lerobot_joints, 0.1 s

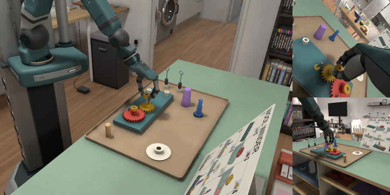R joints -30 19 124 1 1, 472 265 102, 0 0 -100, 87 50 0, 20, tips 16 27 124, 22 62 126, 4 63 126. Torso joints 569. Camera 1184 -315 640, -67 54 -52, 61 79 4
{"j1.pos": -30.1, "j2.pos": 19.1, "j3.pos": 123.8, "j4.pos": 0.7, "j5.pos": 0.5, "grip.pos": 21, "thumb_x.pos": 15.7, "thumb_y.pos": 27.3, "thumb_z.pos": 124.2, "index_x.pos": 21.6, "index_y.pos": 62.0, "index_z.pos": 125.6, "middle_x.pos": 4.0, "middle_y.pos": 63.5, "middle_z.pos": 125.7, "t1.pos": 568.9}

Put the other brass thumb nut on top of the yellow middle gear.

{"j1.pos": -30.2, "j2.pos": 19.5, "j3.pos": 123.9, "j4.pos": 0.1, "j5.pos": 0.9, "grip.pos": 5, "thumb_x.pos": 16.3, "thumb_y.pos": 36.3, "thumb_z.pos": 122.2, "index_x.pos": 21.2, "index_y.pos": 56.5, "index_z.pos": 124.1, "middle_x.pos": 4.2, "middle_y.pos": 59.3, "middle_z.pos": 124.3, "t1.pos": 568.9}
